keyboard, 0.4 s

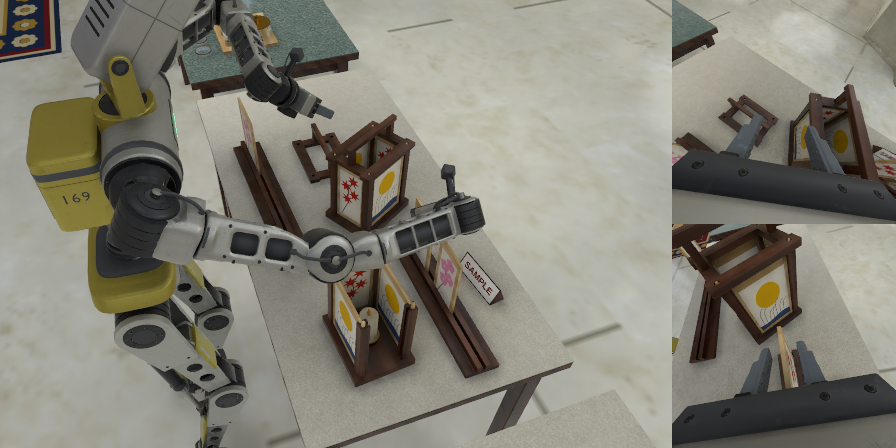R 198 938 896, -23 68 70, 94 -3 34, 35. L -39 832 1135, 53 68 51, 70 0 -71, 60. Base. Camera 1860, 0 74 67, 100 0 0

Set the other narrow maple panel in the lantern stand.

R> d1 x17
